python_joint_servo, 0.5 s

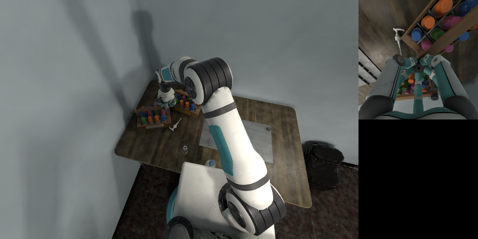R joints -38 50 81 0 48 27, 553 392 163, 1 0 -100, 98 20 1, 21, tips 0 -17 146, 17 -5 146, 11 16 146, -11 16 146, -16 -5 146. Torso joints 742. Base. Camera 9 204 923, 51 10 -86, 20 -98 0
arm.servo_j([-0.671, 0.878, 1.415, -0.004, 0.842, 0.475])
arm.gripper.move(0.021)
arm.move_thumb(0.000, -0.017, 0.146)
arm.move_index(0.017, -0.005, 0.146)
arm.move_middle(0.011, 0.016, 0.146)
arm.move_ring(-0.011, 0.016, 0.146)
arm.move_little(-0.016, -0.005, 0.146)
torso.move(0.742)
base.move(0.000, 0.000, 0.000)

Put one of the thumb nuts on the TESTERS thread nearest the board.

arm.servo_j([-0.672, 0.884, 1.405, -0.003, 0.853, 1.542])
arm.gripper.move(0.006)
arm.move_thumb(0.000, -0.005, 0.140)
arm.move_index(0.002, 0.004, 0.136)
arm.move_middle(0.001, 0.000, 0.135)
arm.move_ring(-0.001, 0.000, 0.135)
arm.move_little(0.000, -0.001, 0.136)
